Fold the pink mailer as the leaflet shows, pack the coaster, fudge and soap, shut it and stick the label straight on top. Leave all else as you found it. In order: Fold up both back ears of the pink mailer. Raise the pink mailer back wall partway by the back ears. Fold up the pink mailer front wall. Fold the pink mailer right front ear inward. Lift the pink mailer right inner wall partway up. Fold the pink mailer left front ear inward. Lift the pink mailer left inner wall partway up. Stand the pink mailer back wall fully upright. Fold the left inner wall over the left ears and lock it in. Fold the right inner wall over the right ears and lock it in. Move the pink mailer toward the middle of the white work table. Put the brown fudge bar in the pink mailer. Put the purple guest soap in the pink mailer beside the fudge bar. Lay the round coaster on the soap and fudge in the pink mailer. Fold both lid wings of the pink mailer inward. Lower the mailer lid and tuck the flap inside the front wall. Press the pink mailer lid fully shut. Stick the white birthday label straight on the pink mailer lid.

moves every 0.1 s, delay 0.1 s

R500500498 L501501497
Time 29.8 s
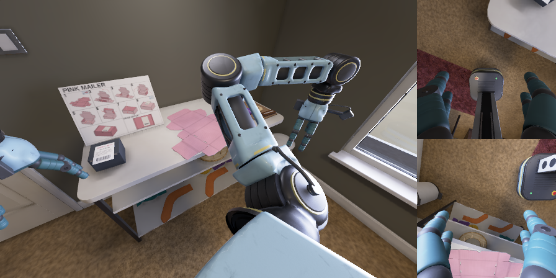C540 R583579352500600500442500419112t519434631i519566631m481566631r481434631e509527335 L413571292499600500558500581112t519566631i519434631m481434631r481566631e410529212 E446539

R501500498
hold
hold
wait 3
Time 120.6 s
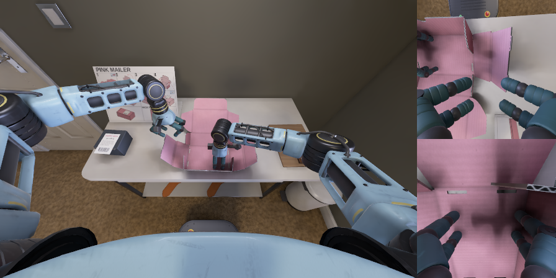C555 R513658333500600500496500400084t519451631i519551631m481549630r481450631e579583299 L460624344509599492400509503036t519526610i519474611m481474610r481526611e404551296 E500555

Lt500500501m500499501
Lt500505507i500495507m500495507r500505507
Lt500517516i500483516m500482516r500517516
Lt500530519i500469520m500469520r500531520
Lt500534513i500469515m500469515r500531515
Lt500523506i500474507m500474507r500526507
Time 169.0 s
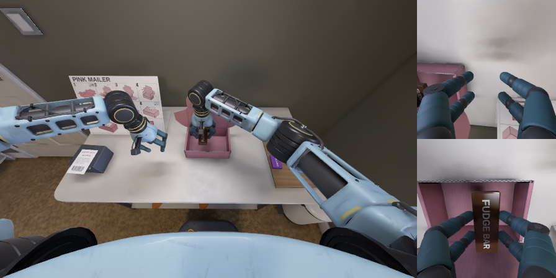C555 R495631350500600500400500501036t518474630i519526630m481526630r481474630e555578303 L448620327509599509400509501039t518528631i519472631m481472631r481528631e385548275 E500555

R501540502
R501545503
R501541502
R501535501
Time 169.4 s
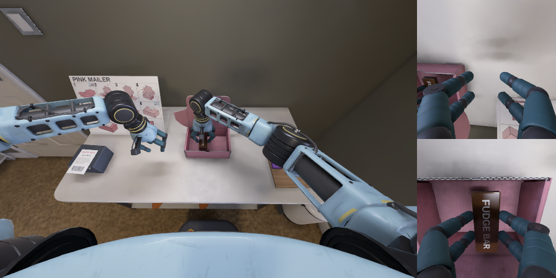C555 R495643351500600500400500501036t518474630i519526630m481526630r481474630e552581301 L448620327509599509400509501039t518528631i519472631m481472631r481528631e385548275 E500555

R501528500
R501524499t500503500i500493499m500494499r500507499
R501515499t500501500i500498500m500498500r500502500
Rt500499500i500501500m500501500r500499500
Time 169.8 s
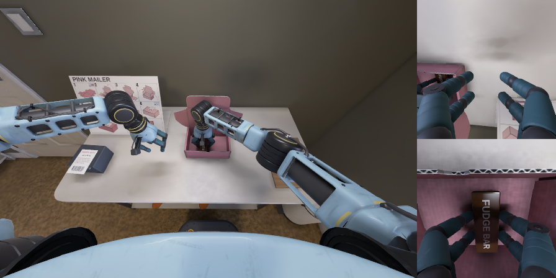C555 R495654352500600500400500501036t518474630i519526630m481526630r481474631e548584298 L448620327509599509400509501039t518528631i519472631m481472631r481528631e385548275 E500555

Rt500498500i500502500m500502500r500498500
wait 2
Rt500498500i500503500m500503500r500497500
Rt500497500i500504500m500503500r500496500
Rt500497500m500504500
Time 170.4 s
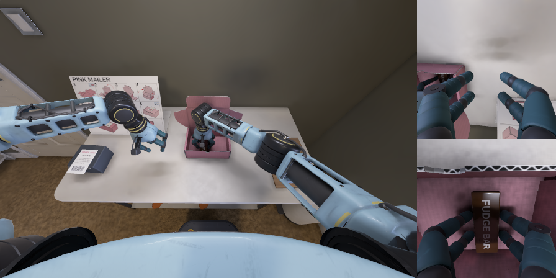C555 R495656352500600500400500501041t518471630i519528631m481528630r481471631e548585298 L448620327509599509400509501039t518528631i519472631m481472631r481528631e385548275 E500555

Ri500503500
R501496499t500497500i500503500m500503500r500498500
R501486499m500502501e503493504
R501473498t500498501m500502501r500498501e509490507
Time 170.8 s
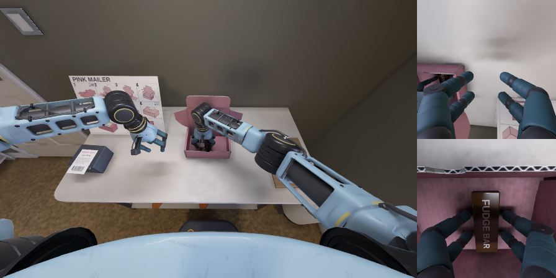C555 R495655352500600500400500501048t518468630i519532631m481532630r481468631e548585298 L448620327509599509400509501039t518528631i519472631m481472631r481528631e385548275 E500555

R501459496
R503450494t500498500i500502500m500502500r500498500
R513445490t500499500
R526447486t500498500i500503501m500502500r500498500
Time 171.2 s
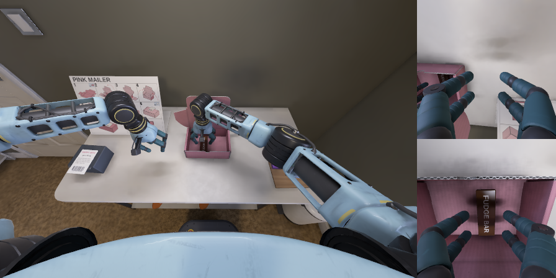C555 R495642351500600501400500501052t518466631i519534631m481534631r481466631e553582301 L448621327509599509400509501039t518528631i519472631m481472631r481528631e385548275 E500555

R546464483r500498500
R561483481t500498500i500502500m500502500r500497500
R571498481499501499500r500498500
R574503481t500498500i500502500m500502500r500497500e566503479
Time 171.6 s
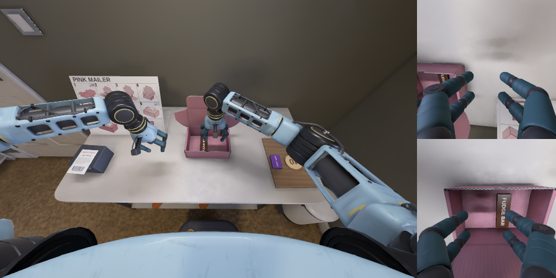C555 R510630345499600501400499501056t518464631i519536631m481536631r481464631e570581301 L448621327509599509400509501039t518528631i519472631m481472631r481528631e385548275 E500555

R575504481m500502500r500498500
R575504481499501500500t500498500i500503500m500503500r500498500
R575505480i500502500m500502500
R574505481499502499500t500498500i500502500m500503500r500498500
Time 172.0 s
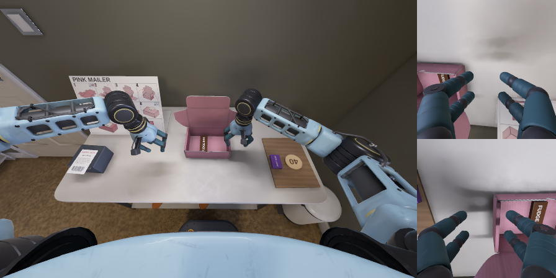C555 R536631339500600501400500502060t518462631i519538631m481538631r481462631e593582292 L448621327509599509400509501039t518528631i519472631m481472631r481528631e385548275 E500555

R574504481t500498500m500502500
R574504481t500498500i500502500m500502500r500497500
R573504481t500498500r500498500
R570504482499501500500i500502500m500502500r500498500
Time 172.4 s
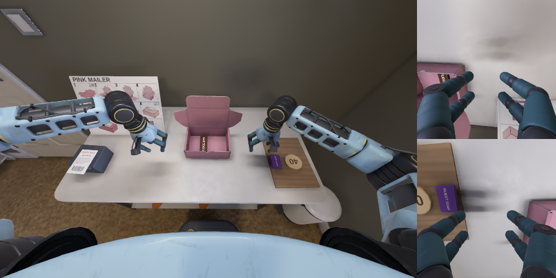C555 R561633333500600501400500504064t518460631i519540631m481540631r481460631e611578278 L448620327509599509400509501039t518528631i519472631m481472631r481528631e385548275 E500555

R560503484
R547502488
R528500492
R513500496500500499500
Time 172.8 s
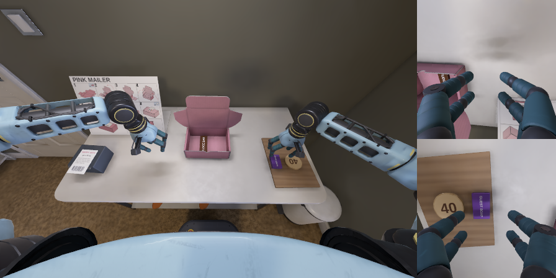C555 R581634329499600500400499505066t518459631i519541631m481541631r481459631e621571265 L448620327509599509400509501039t518528631i519472631m481472631r481528631e385548276 E500555

hold
hold
hold
hold
R499499499
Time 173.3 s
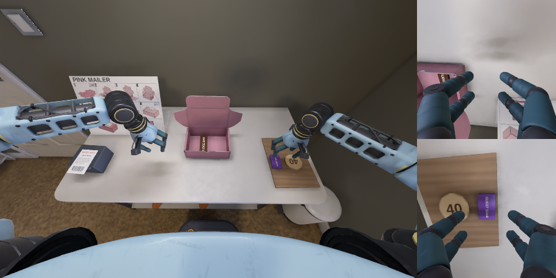C555 R583634328500600500400500505066t518459631i519541631m481541631r481459631e623569263 L448620327509599509400509501039t518528631i519472631m481472631r481528631e385548276 E500555

R498499499
hold
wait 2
R500515498
R500530497500499500500t500501500i500498500m500498500r500501500
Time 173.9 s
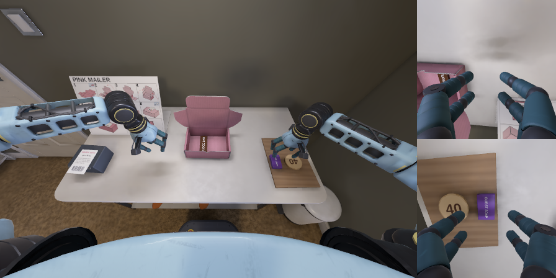C555 R583634328500600500400500505066t518459631i519541631m481541631r481459631e623570263 L448620327509599509400509501039t518528631i519472631m481472631r481528631e385548276 E500555

R500540497i500499500m500499500
R500540497
R500537498501499500500t500504500i500494500m500493500r500507500
R500532498i500496500m500496500r500504500
